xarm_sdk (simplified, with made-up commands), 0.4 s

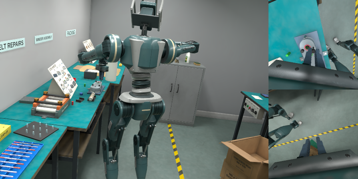R 339 -299 245, 0 0 -100, 87 -50 0, 22. L 533 108 89, 0 0 -100, -84 -55 0, 12. Base. Camera -1367 730 644, 85 -43 -30, -42 -90 12
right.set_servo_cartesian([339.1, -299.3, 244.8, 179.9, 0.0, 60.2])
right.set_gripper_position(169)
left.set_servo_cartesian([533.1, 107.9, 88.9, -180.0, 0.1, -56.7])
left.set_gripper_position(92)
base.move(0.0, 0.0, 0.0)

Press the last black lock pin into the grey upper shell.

right.set_servo_cartesian([339.4, -299.0, 244.6, 179.9, 0.0, 60.2])
left.set_servo_cartesian([533.2, 107.8, 78.4, -180.0, 0.0, -56.8])
left.set_gripper_position(16)
base.move(0.1, -0.1, 0.0)
